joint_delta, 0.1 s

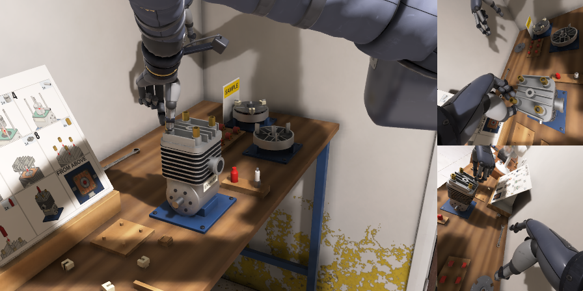R joints 106 57 -112 75 130 -60 -55, 600 -327 1092, 0 0 -100, 48 88 0, 96, tips 15 -12 123, 24 104 125, 7 106 125, -10 40 66, -21 39 59. L joints 111 25 -125 105 87 -25 24, 506 0 1019, 0 0 -100, -50 87 0, 18, tips 15 -31 124, 24 -63 125, 6 -63 126, -10 -40 66, -22 -39 60. Torso joints 760. Base. Camera 175 841 1380, 24 -88 -42, -97 -25 -1

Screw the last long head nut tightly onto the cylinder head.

Rt500500500i500502499m500500500r500500500l500500500 L487502528535313420777499t500500500m500500500r500500499l501500499 B500500500
